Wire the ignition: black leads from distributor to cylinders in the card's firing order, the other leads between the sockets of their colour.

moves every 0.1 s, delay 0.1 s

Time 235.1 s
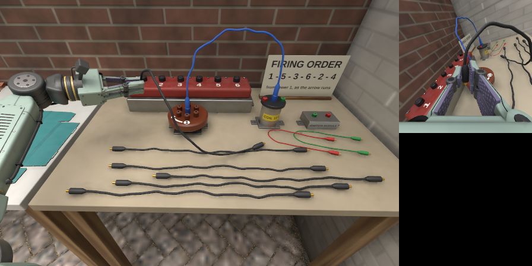C541 R454565383588511547540538416015e413583268

R511504553496470490500e500491501
R508505550496470490500e501484504
R506506547497471490500e503473508
R505506544497471491500e507459515
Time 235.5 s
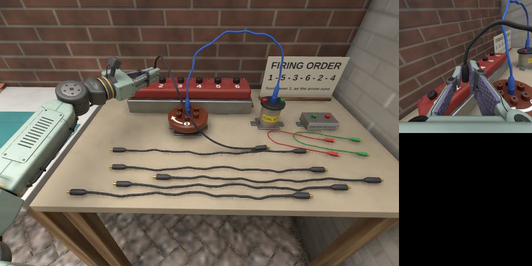C541 R460567406561504579576524439015e413581269

R503508542495470491500e515439522
R502507539494471490500
R499507532493473491500
R498504524495477493500e533447528
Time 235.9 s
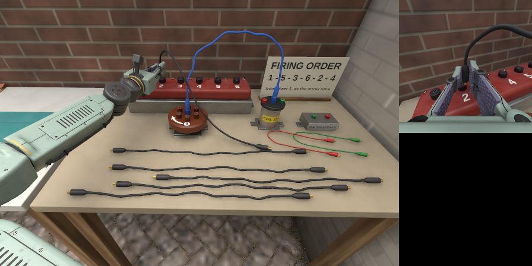C541 R462570423526503596596509473015e419560278

R497502515497484496500e523470519
R498502509497490497500e513486512
R499501504e506494506
Re503498503
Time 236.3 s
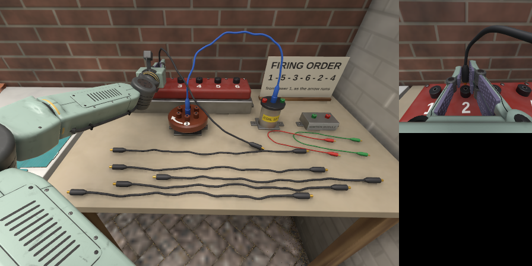C541 R461572431503508600600500497015e429546287

hold
R500500500
hold
hold
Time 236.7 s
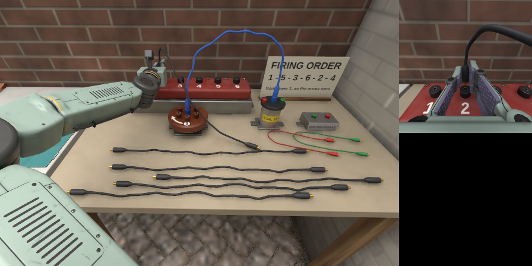C541 R461572431502508600600499498015e429545288

hold
hold
hold
hold
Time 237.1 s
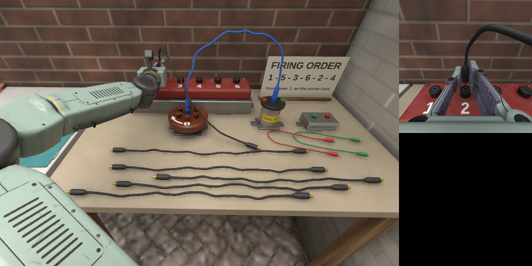C541 R461572431502508600600499498015e429545288

R500505500501500500500
R500509499502499500500
R500510499
R501508500501500500500
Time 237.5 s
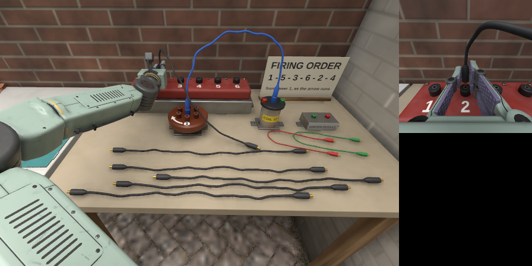C541 R461574431501507600600499499015e428548288

R500509500
R500512500
R500516501498500500500
R500519502495500500500
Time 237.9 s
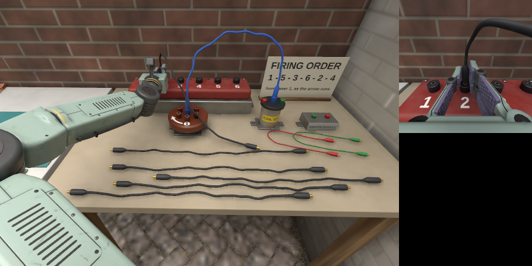C541 R461577431501505600600500499015e427552289

R500519502
R500517502
R500509501498500499500
R500499500500500499500
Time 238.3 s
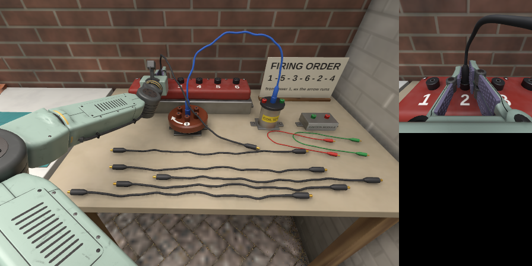C541 R461578432501507600600500499015e427553290

R500498500
hold
hold
R500498500501500500510
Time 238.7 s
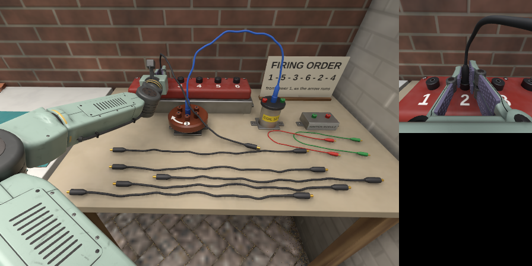C541 R461578431501507600600499499015e427552289

R500498500501500500509
hold
hold
R500499493
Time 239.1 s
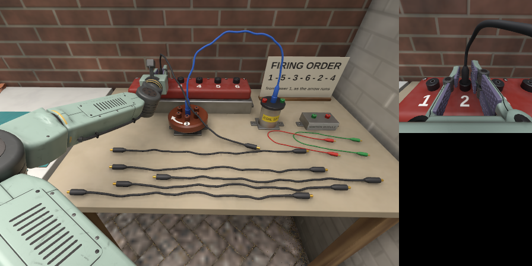C541 R461578431501506600600499499024e427552289

R499497480
R500494464498497496500e488493472
R504494448495490490500e485496466
R511495440491485484500e486501468
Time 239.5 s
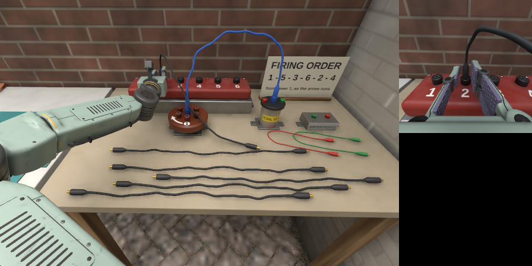C541 R461576423499507600600497501024e424550282

R519498440488485481500e489506477
R528501443484486480500e494508491
R537502446481486479500e500502504
R545504453479488479500e507502521
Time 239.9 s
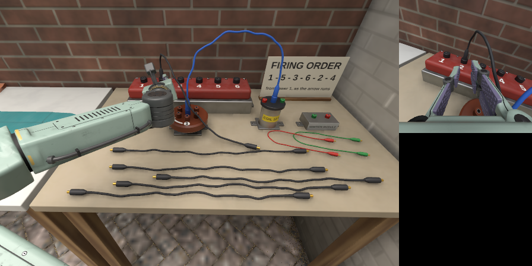C541 R468575398483525595594474524024e420552272

R552505458477489479500e515496533
R557506465475490480500e523488540
R560506470474491481500e530492548
R562507475474491482500e534503555
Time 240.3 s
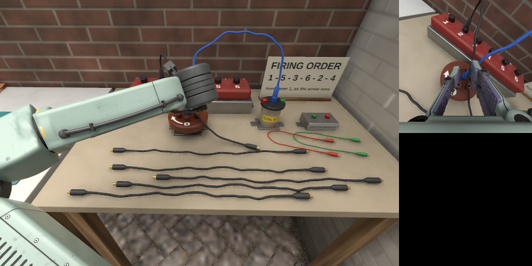C541 R486576382481555582579460546024e425550283

R563508478473491483500e539503555
R565511480472491484500e544499550
R565513483471491484500e547495543
R564518486470489485500e548499539
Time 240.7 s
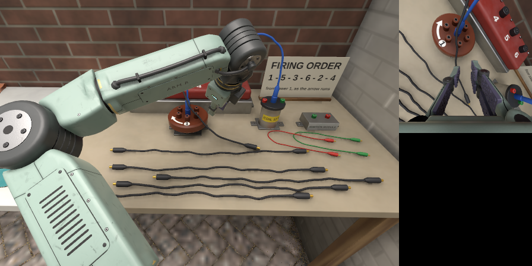C541 R515580371491587549560465572024e440550305

R561524490470487486500e548510538
R549527494473488489500e539519532
R531527497478489491500e523522521
R513520499487493494500
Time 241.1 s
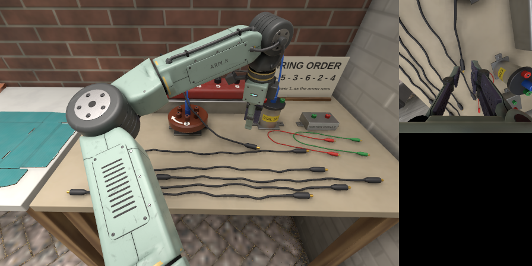C541 R539589366505600508541491591024e460553321

R504510500495497497500
R501502500499499499500
hold
hold
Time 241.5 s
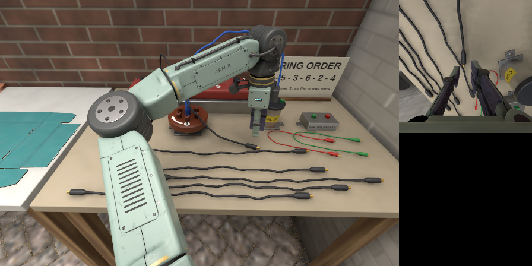C541 R543594366510599496534500594024e462558324

hold
R496510501500500501500
R493520501501499502500
R493526500
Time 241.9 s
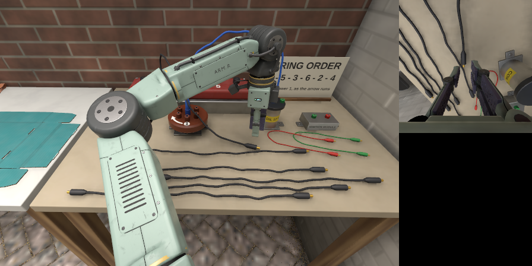C541 R542596366509599497534500594024e462558324

R495525500501499501500
R497522500e494509499
R499517500e496505499
R500510500
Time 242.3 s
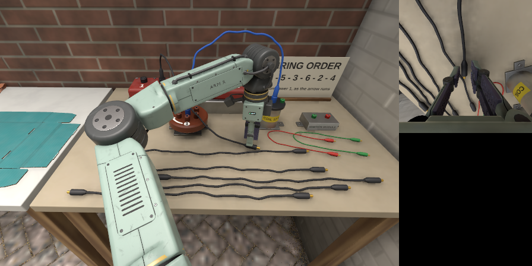C541 R540606366508600498533500595024e459563323

R500504501
R501501503
R501500504
R501501503
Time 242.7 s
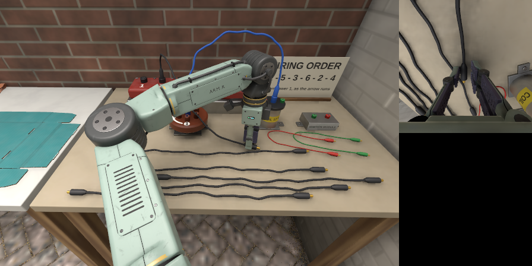C541 R540609367508600498533500595024e459564323

R501503502
R500504501
R500505500
R500504499
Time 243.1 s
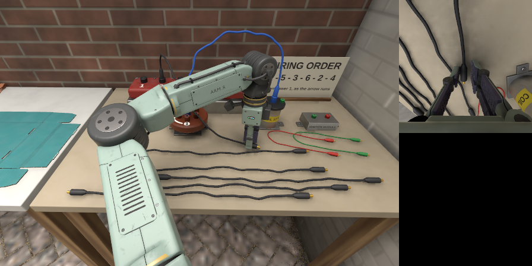C541 R541610368508600498533500595024e459565324

hold
hold
R500502500499500500476
hold
